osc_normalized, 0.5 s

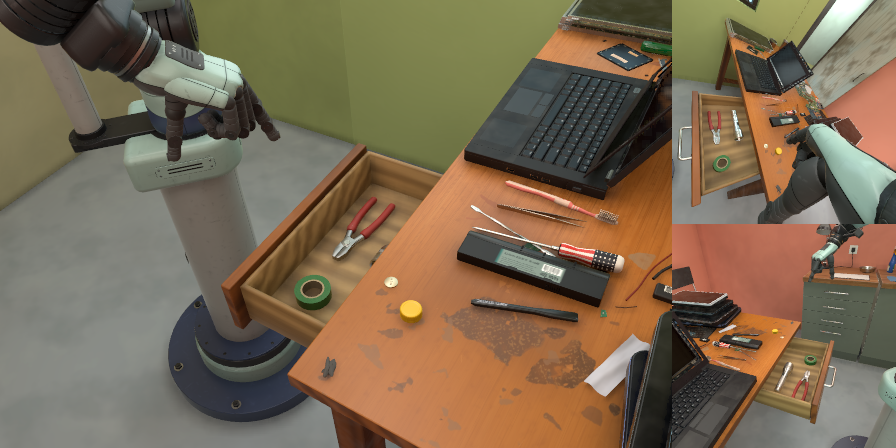R 118 -473 1039, 0 0 -100, 100 0 0, 71, tips 15 -12 123, 16 105 124, 6 44 76, -10 40 69, -22 39 60. Camera 173 -1063 1447, 7 71 -70, 98 -20 -10

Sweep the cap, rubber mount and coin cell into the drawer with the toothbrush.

[0.323, 0.102, -0.144, 0.001, 0.000, -0.459, -0.13, 0.002, 0.078, 0.007, 0.000, -0.070, 0.007, 0.000, 0.000, 0.000, 0.000, 0.000, 0.000, 0.000, 0.000, 0.000]
